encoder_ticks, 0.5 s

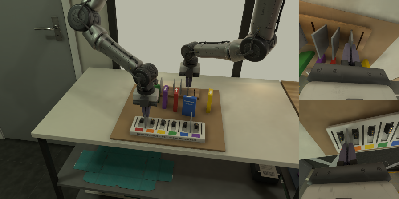R joints 32 27 -107 96 26 -65 -110, 210 -93 90, 0 0 -100, -42 91 0, 3. L joints -14 3 -99 75 -14 -75 -52, -129 -75 77, 0 0 -100, -42 91 0, 3. Torso joints 650. Base. Camera 887 405 692, -69 -49 -54, -57 82 -1
2416,2350,830,3144,2348,1314,793,3,1891,2081,927,2903,1883,1198,1454,3,650,0,0,2048

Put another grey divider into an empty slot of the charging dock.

2407,2339,828,3110,2345,1336,788,0,1891,2082,926,2905,1883,1197,1454,0,650,0,0,2048
